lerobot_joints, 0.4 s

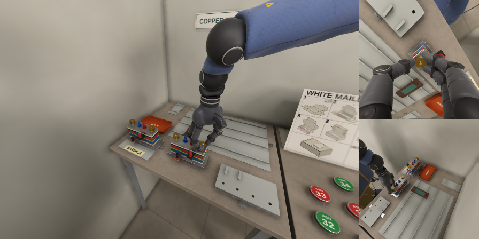R joints 133 28 -107 132 -67 30 80, 517 -47 110, 0 0 -100, -43 90 0, 16, tips 0 -19 175, 15 19 177, -15 19 178. Torso joints 441. Base. Head 7 34. Camera 143 6 472, 82 10 -56, 12 -99 0
{"j1.pos": 132.8, "j2.pos": 27.5, "j3.pos": -107.2, "j4.pos": 132.3, "j5.pos": -67.0, "j6.pos": 29.8, "j7.pos": 79.8, "grip.pos": 10, "thumb_x.pos": 0.0, "thumb_y.pos": -19.2, "thumb_z.pos": 175.3, "index_x.pos": 15.2, "index_y.pos": 18.6, "index_z.pos": 177.4, "middle_x.pos": -15.2, "middle_y.pos": 19.2, "middle_z.pos": 177.6, "t1.pos": 441.3, "forward.pos": 0.0, "left.pos": 0.0, "turn_left.pos": 0.0, "pan.pos": 6.7, "tilt.pos": 34.0}

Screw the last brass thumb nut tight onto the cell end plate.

{"j1.pos": 133.2, "j2.pos": 27.4, "j3.pos": -107.8, "j4.pos": 132.1, "j5.pos": -66.2, "j6.pos": 30.0, "j7.pos": 60.8, "grip.pos": 16, "thumb_x.pos": 0.0, "thumb_y.pos": -23.3, "thumb_z.pos": 175.8, "index_x.pos": 15.2, "index_y.pos": 24.0, "index_z.pos": 177.8, "middle_x.pos": -15.2, "middle_y.pos": 24.7, "middle_z.pos": 177.8, "t1.pos": 441.3, "forward.pos": 0.2, "left.pos": 0.1, "turn_left.pos": 0.0, "pan.pos": 6.7, "tilt.pos": 34.0}
